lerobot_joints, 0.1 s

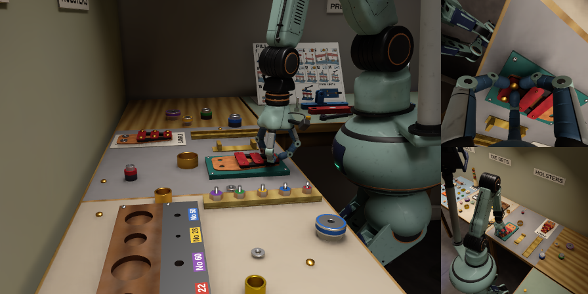R joints -32 22 139 -18 14 33, 250 172 28, 0 0 -100, 96 28 0, 19, tips 0 -17 132, 15 9 132, -15 9 132. Torso joints 272. Base. Camera 271 1074 379, 13 -93 -33, -99 -13 0
{"j1.pos": -31.9, "j2.pos": 21.8, "j3.pos": 138.5, "j4.pos": -18.1, "j5.pos": 13.6, "j6.pos": 33.2, "grip.pos": 13, "thumb_x.pos": 0.0, "thumb_y.pos": -17.5, "thumb_z.pos": 132.3, "index_x.pos": 15.1, "index_y.pos": 8.8, "index_z.pos": 131.8, "middle_x.pos": -15.2, "middle_y.pos": 8.9, "middle_z.pos": 131.7, "t1.pos": 272.1, "forward.pos": 0.0, "left.pos": 0.0, "turn_left.pos": 0.0}

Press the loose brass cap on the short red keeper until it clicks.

{"j1.pos": -31.9, "j2.pos": 21.1, "j3.pos": 138.6, "j4.pos": -17.4, "j5.pos": 14.1, "j6.pos": 32.5, "grip.pos": 14, "thumb_x.pos": 0.0, "thumb_y.pos": -17.4, "thumb_z.pos": 132.0, "index_x.pos": 14.8, "index_y.pos": 8.8, "index_z.pos": 131.8, "middle_x.pos": -15.3, "middle_y.pos": 8.9, "middle_z.pos": 131.5, "t1.pos": 272.1, "forward.pos": 0.0, "left.pos": 0.1, "turn_left.pos": 0.0}
